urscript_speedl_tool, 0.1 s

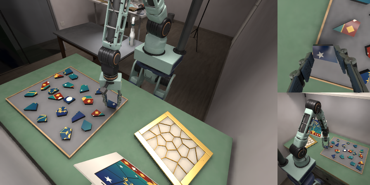R -86 555 458, 0 100 0, -100 0 -3, 53. Base. Camera 628, 8 71 70, 99 -11 0

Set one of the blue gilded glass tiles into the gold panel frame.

speedl(in_tool([0.073, -0.113, -0.017, -0.01, 0.00, 1.22]), a=5)
rq_move(165)
set_base([0.000, 0.000, 0.00])
